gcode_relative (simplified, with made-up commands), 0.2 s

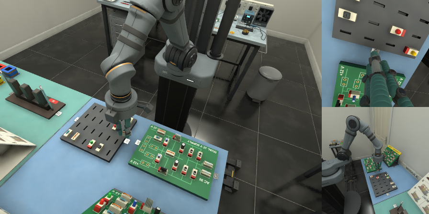R 512 -43 875, 0 0 -100, -50 -87 0, 19. Base. Camera 843 193 1466, -65 -20 -73, -39 92 9

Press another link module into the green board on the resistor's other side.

G91 G1 X-8.5 Y47.5 Z-1.6 A0.0 B-0.1 C-16.2 S0.1
